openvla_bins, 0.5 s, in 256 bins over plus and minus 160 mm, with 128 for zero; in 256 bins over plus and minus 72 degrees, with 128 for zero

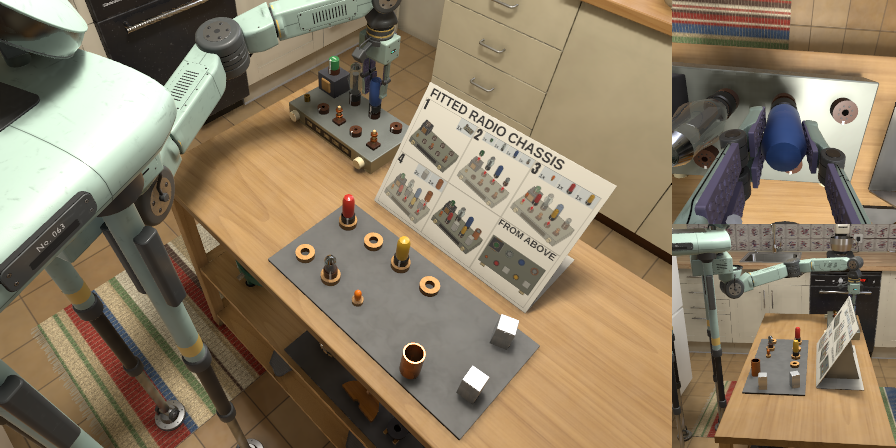R 101 -343 1277, 0 63 78, 73 53 -43, 32. Base. Camera 908, 0 -63 -77

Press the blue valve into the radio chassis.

128 134 135 128 128 128 48 128 128 128
